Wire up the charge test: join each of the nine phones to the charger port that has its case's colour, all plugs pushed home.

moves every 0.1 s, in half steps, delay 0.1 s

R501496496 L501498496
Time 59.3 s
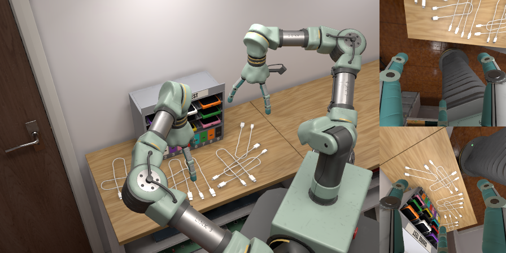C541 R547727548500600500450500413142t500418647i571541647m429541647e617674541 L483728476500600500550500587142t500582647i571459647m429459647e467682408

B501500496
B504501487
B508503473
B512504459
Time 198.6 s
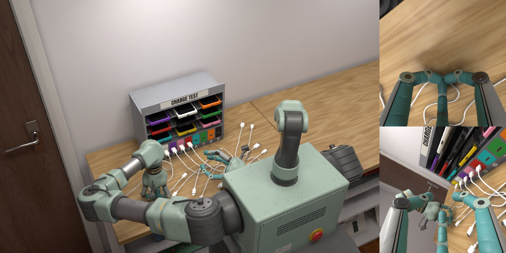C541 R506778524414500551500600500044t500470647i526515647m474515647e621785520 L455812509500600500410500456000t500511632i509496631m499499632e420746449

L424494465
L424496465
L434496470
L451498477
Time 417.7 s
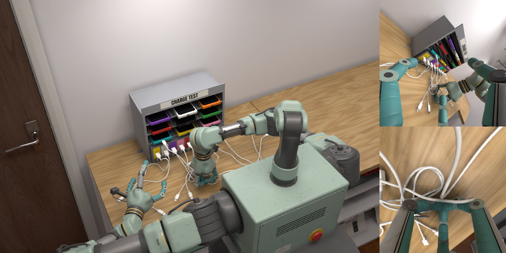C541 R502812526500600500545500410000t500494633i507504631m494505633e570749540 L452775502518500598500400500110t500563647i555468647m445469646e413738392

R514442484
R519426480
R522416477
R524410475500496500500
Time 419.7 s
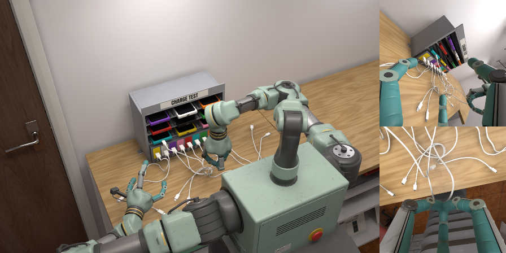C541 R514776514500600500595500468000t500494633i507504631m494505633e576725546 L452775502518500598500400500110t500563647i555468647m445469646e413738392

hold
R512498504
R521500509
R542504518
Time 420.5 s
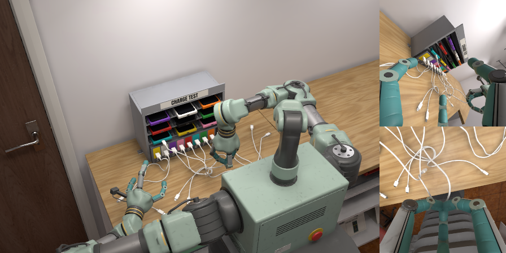C541 R523777518500600500595500468000t500494633i507504631m494505633e584726548 L452775502518500598500400500110t500563647i555468647m445469646e413738392

R583510542e592528503
R578510546e589528499
R572512549e583526496
R561510555
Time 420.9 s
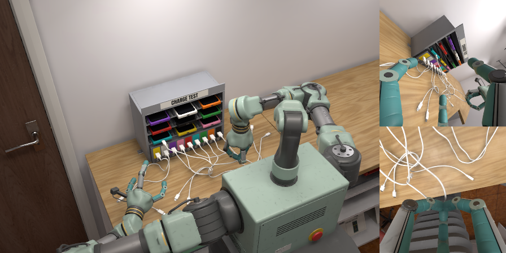C541 R536779525500600500595500468000t500494633i507504631m494505633e599730549 L452775502518500598500400500110t500563647i555468647m445469646e413738392

R554512560
R549510564
R547510563
R546510561
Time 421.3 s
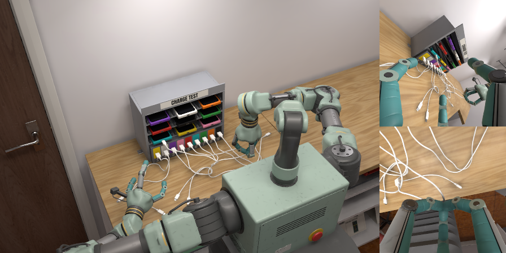C541 R544781535500600500595500468000t500494633i507504631m494505633e611732548 L452775502518500598500400500110t500563647i555468647m445469646e413738391

R542508557
R534506545
R525504534
hold
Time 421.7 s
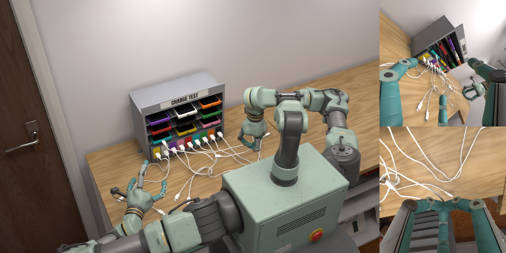C541 R550783544500600500595500468000t500494633i507504631m494505633e619735546 L452775502518500598500400500110t500563647i555468647m445469646e413738391

hold
hold
hold
hold
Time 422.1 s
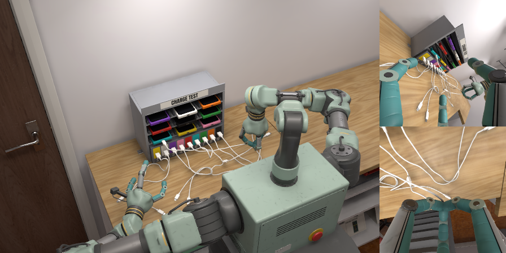C541 R551783545500600500595500468000t500494633i507504631m494505633e620735546 L452775502518500598500400500110t500563647i555468647m445469646e413738391

hold
hold
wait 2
R499494492
R493490481
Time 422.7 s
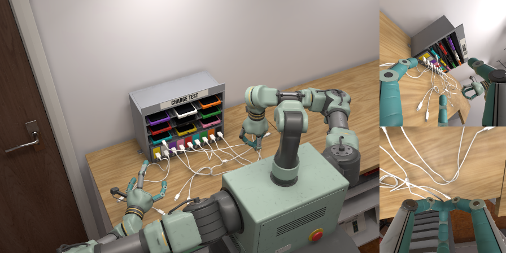C541 R551783545500600500595500468000t500494633i507504631m494505633e620735546 L452775502518500598500400500110t500563647i555468647m445469646e413738391

R481484461
R470478443
R462472428
R459468419
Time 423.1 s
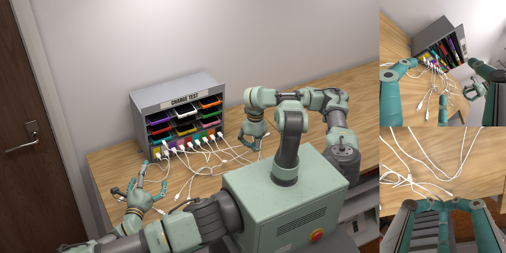C541 R548781541500600500595500468000t500494633i507504631m494505633e617733547 L452775502518500598500400500110t500563647i555468647m445469646e413738391

R455470417
R453478419
R449488422e416488506
R444498425
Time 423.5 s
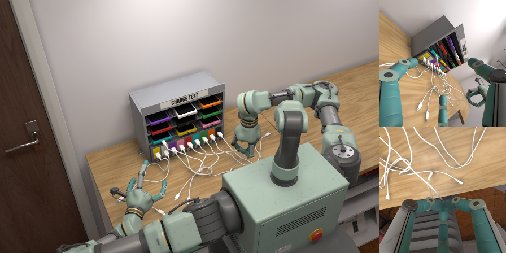C541 R541777529500600501595500468000t500494633i507504631m494505633e607728549 L452775502518500598500400500110t500563647i555468647m445469646e413738391

R443508429
R445516435
R459528448
R475540464
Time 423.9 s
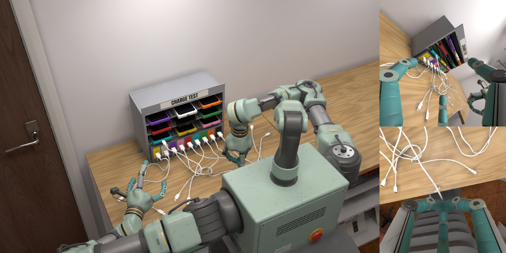C541 R532778517500600500595500468000t500494633i507504631m494505633e593727549 L452775502518500598500400500110t500563647i555468647m445469646e413738392

R498554484
R516566498
R529572510
R536574517e548582487
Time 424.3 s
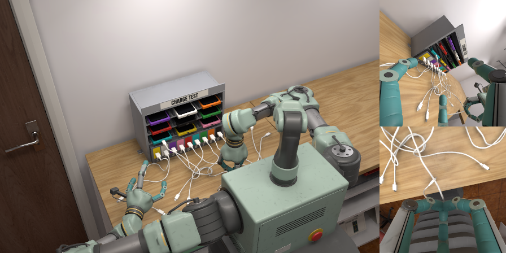C541 R529786513500600500595500468000t500494633i507504631m494505633e589733548 L452775502518500598500400500110t500563647i555468647m445469646e413738392

R537570522
R539566524
R540564528
R540562530
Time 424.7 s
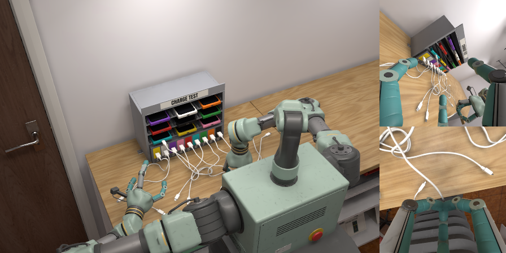C541 R534797517500600500595500468000t500494633i507504631m494505633e597745546 L452775502518500598500400500110t500563647i555468647m445469646e413738392

R540558530
R538552528m516489486
R531542523
R524530516
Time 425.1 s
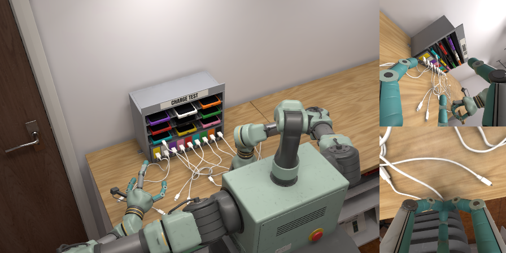C541 R540807521500600500595500468000t500494633i507504631m494505633e607754543 L452775502518500598500400500110t500563647i555468647m445469646e413738392

R515518508
hold
hold
hold
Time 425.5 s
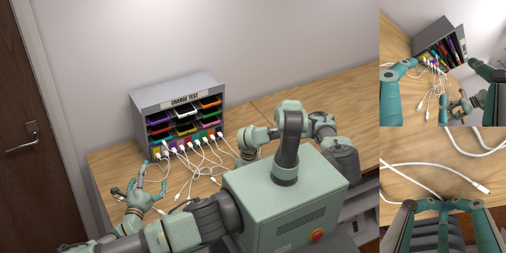C541 R543811523500600500595500468000t500494633i507504631m494505633e611757541 L452775502518500598500400500110t500563647i555468647m445469646e413738392

hold
Rt500510492i491495492m513491488 Lt500491500i493504500m508504500
Rt500500496i499499497m503497494 Lt500487500i490506500m511506500
Rt500488500i509505500m491503498 Li490506500m511506500
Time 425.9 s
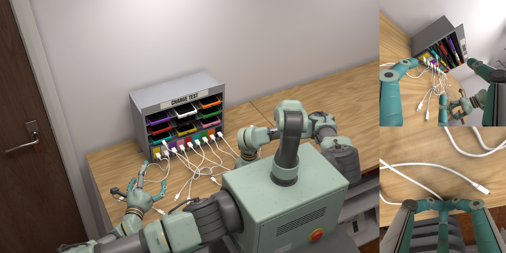C541 R543811523500600500595500468000t500494633i507504631m494505633e611757541 L452775502518500598500400500103t500559647i552470647m449471646e413738392

Rt500484500i512507502m487506500 Li490506500m511506500
Rt500484501i512508503m486507501 Lt500497500i490506500m511506500
Rt500493500i507504502m492505502 Lt500497500i490506500m510506500
Lt500495500i490506500m510506500
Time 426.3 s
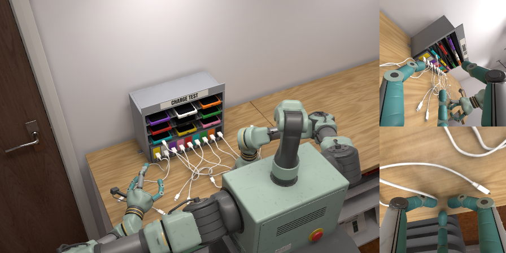C541 R543811523500600500595500468028t500477633i518511632m481511632e611757541 L452775502518500598500400500075t500549647i538478647m463479646e413738392

Lt500489500i489506500m510506500
Lt500488500i490505500m505503500
Lt500488500i495503500m504502500
Lt500498500
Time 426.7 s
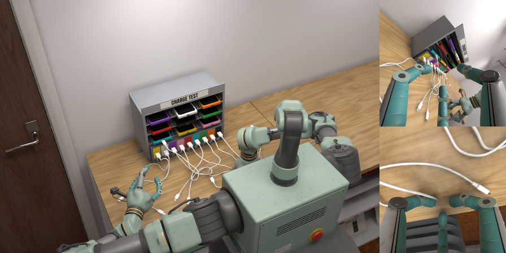C541 R543811523500600500595500468029t500478633i519511633m481511633e611757541 L452775502518500598500400500054t500538647i528484647m471483647e413738392

Lt500490497i486508495m516509495
Lt500496500i499501500m502501500
Lt500490498i490506497m509505497
Lt500481493i481511490m518511490
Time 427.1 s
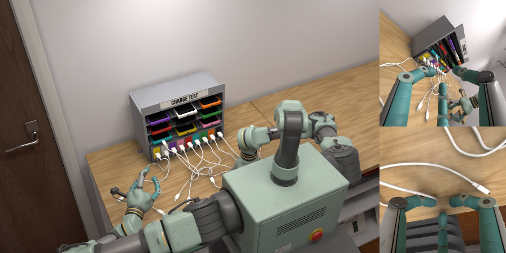C541 R543811523500600500595500468029t500478633i519511633m481511633e611757541 L452775502518500598500400500037t500530646i521488645m479488645e413738392

Lt500500501i504497502m496498502
Li510494503
R502496498
hold
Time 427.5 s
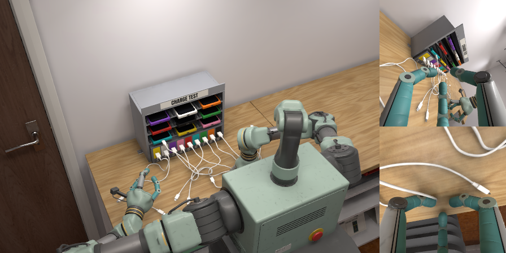C541 R543811523500600500595500468029t500478633i519511633m481511633e611757541 L452775502518500598500400500035t500527646i521487646m479488646e413738392

Lm497498500
R502492500
R502484500
R500468500
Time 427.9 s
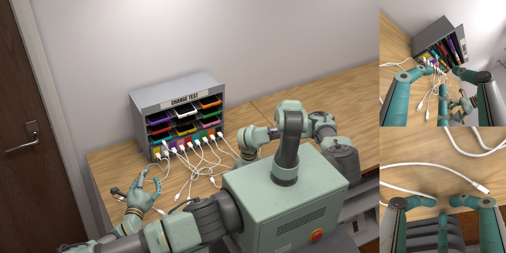C541 R543811523500600500595500468029t500478633i519511633m481511633e611757541 L452775502518500598500400500044t500530647i526485646m474485647e413738392

R498452498
R485444494
R463446491
R437462487500502500500e425476514
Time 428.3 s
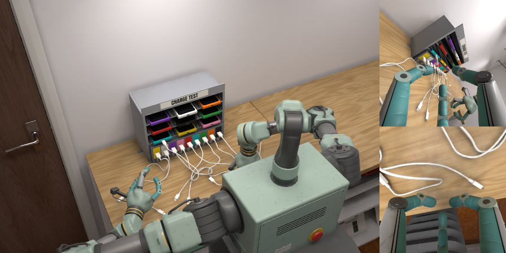C541 R542804523500600500595500468029t500478633i519511633m481511633e609752544 L452775502518500598500400500044t500530647i526485646m474485646e413738392

R415480484500504500500e404494504
R411496483500506500500
R425500485
R451502489
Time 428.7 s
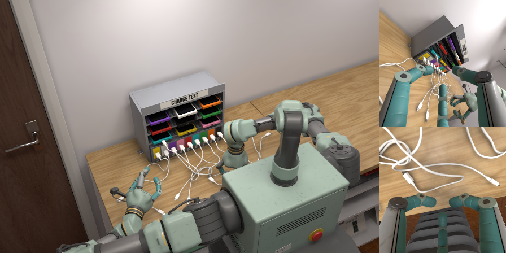C541 R527801521500600500594500465029t500478633i519511633m481511633e593749545 L452775502518500598500400500044t500530647i526485646m474485646e413738392

R475500492
hold
hold
hold
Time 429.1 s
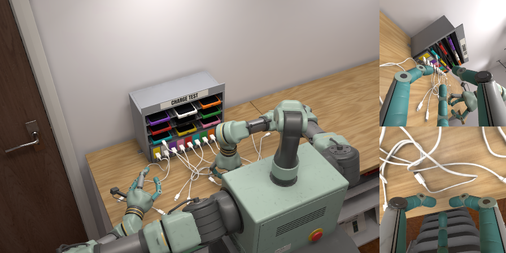C541 R524802520500600500594500465029t500478633i519511633m481511633e589749545 L452775502518500598500400500044t500530647i526485646m474485646e413738392

hold
R502498502500492500500
R503498507498482500500
R502498514498466500500
R503498521498456500500
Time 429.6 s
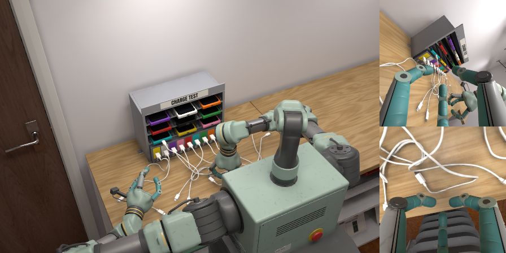C541 R524802520500600500595500468029t500478633i519511633m481511633e589749544 L452775502518500598500400500044t500530647i526485646m474485646e413738392

R503498521500456500500
R504498517500464500500
R503498508500476500500
R501498504
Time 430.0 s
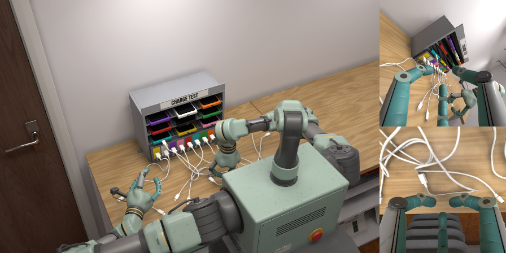C541 R524802523500600499600500490029t500478633i519511633m481511633e590751544 L452775502518500598500400500044t500530647i526485646m474485646e413738392

hold
hold
hold
R505518497502500502500t500506500i496498500m504498500
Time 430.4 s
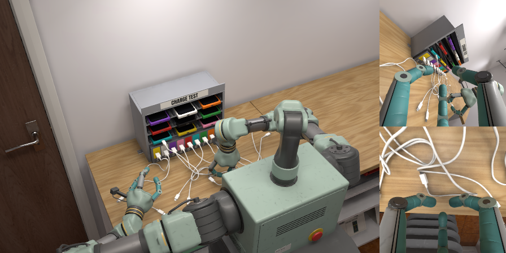C541 R524802524501600499600499496029t500478633i519511633m481511633e590751544 L452775502518500598500400500044t500530647i526485646m474485646e413738392

R505538495m505497500
R505550495i496498500
R505548497t500502499i496498498m504497498e507552479
R503538496t500501500i498499500m501499500
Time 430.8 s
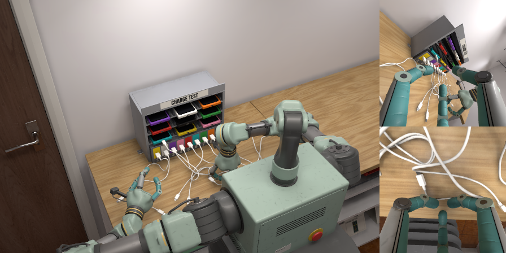C541 R524808524500600500600500496018t500483633i515509632m486509633e592757542 L452775502518500598500400500044t500530647i526485646m474485646e413738392

R503530496t500502498i495497497m505497497
R502520498t500500501i500500501m500500501
hold
Rt500499501
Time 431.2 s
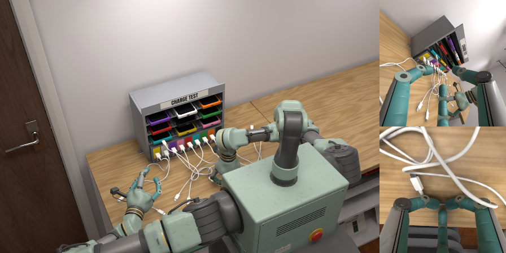C541 R524812523500600500600500496014t500485632i512507631m487507632e592761540 L452775502518500598500400500044t500530647i526485646m474485646e413738392

Rt500498501
R504504499i503501502
Rt500498502
Rt500497502i504502502
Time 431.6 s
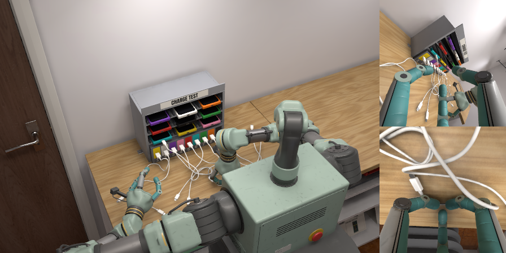C541 R524812523499600500600501496014t500485631i512507631m486508633e592762540 L452775502518500598500400500044t500530647i526485646m474485646e413738392

Ri504502503
Rt500500503i501500503m503499500
Rt500503502i498499502m505497500
hold
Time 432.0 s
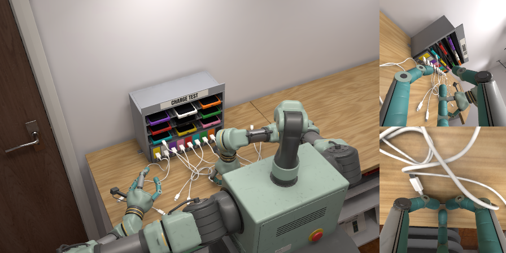C541 R524812523499600500600501496014t500485632i512507631m487507633e592762540 L452775502518500598500400500044t500530647i526485646m474485646e413738392

R504504499t500499501i497498501m505497500
Ri501499500m505497499
Rm505497500
Rt500499500m505497499
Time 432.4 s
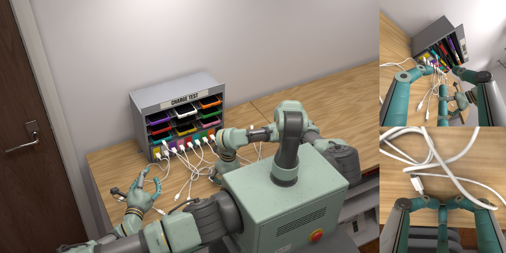C541 R524812524499600500600501496009t500485632i512507632m493504633e592761540 L452775502518500598500400500044t500530647i526485646m474485646e413738392

Rm504497500
Ri501500501m505497500
Rt500503499i496497498m504498496
Rt500507496i491495494m508495491
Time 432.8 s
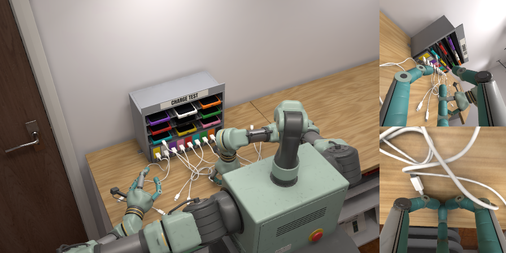C541 R524812523499600500600501496006t500485632i512507632m497501633e592761540 L452775502518500598500400500044t500530647i526485646m474485646e413738392

Rt500511494i486492490m513493487
Ri488493491m512493488
hold
Rt500508496
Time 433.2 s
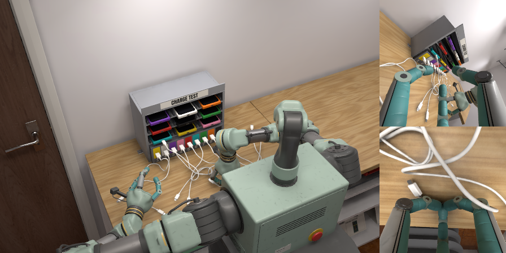C541 R524813524500600500600500496000t500488630i510505630m499501631e592762540 L452775502518500598500400500044t500530647i526485646m474485646e413738392

hold
hold
Ri488494492
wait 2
R505498493i488493492m512492489
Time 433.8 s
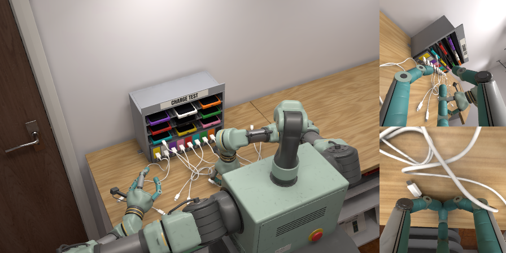C541 R524813524500600500600500496000t500489630i509505630m499501631e592762540 L452775502518500598500400500044t500530647i526485646m474485646e413738392

R508498485t500508495
R517496468
R524494449t500508496
R530494434
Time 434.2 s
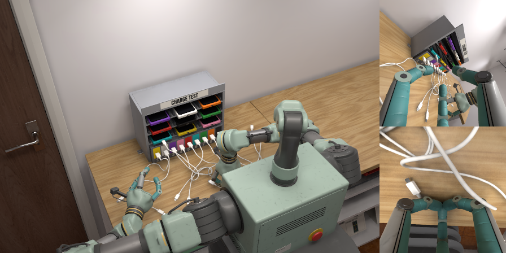C541 R525812521500600500600500496000t500490630i509504630m500500631e592762540 L452775502518500598500400500044t500530647i526485646m474485646e413738392

R533494428
R529496438i487494491m512493489
R523496453t500508495
R514498472m513493489
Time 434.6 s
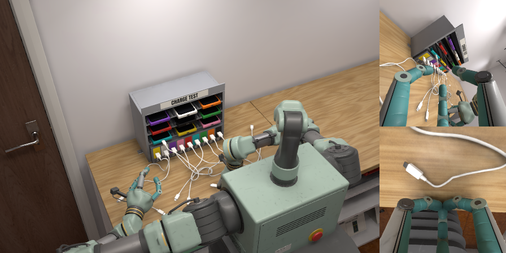C541 R530812511500600500600500496000t500490631i509504631m499500631e593761540 L452775502518500598500400500044t500530647i526485646m474485646e413738392

Rt500503502i497499502m501500501
Rm497502501
Rt500504501i496499501
Rt500501499i498499499m495502498
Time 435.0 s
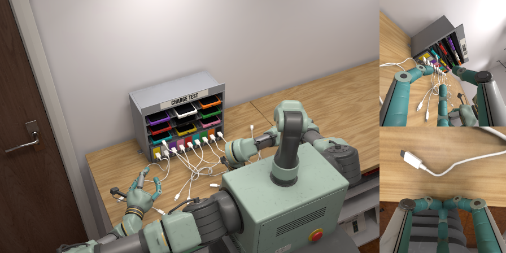C541 R531812508500600500600500496000t500491633i509505634m497503634e593761540 L452775502518500598500400500044t500530647i526485646m474485646e413738392

Rt500492499i506504498m489505498 L512494502
Rt500483499i514508499m483509499 L525492508
Rt500478500i519511499m480511500 L549486521
R502496500i515509500 L576480533
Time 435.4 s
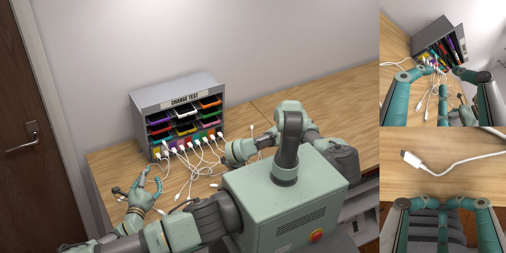C541 R531812508500600500600500496021t500480633i516509632m485509632e593761540 L454775503518500598500400500044t500530647i526485646m474485646e413738392

L597476542
R502494500 L607474546
R502486498m498501500 L597478540498500502500
R502474498 L576482531
